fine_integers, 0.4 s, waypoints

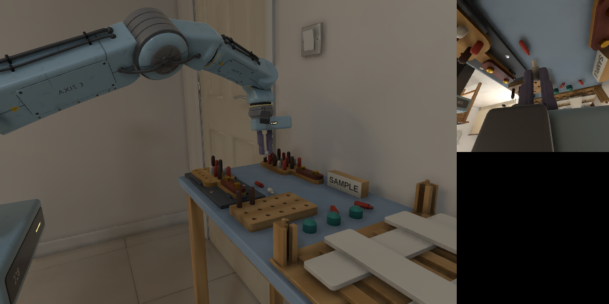R 728 111 100, -2 -15 -99, 98 -21 1, 10. Base. Camera 341 -554 278, 38 90 -23, 92 -40 -4
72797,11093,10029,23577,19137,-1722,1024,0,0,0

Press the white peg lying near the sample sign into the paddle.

67812,16487,10259,18374,20090,-4773,0,0,-5,0
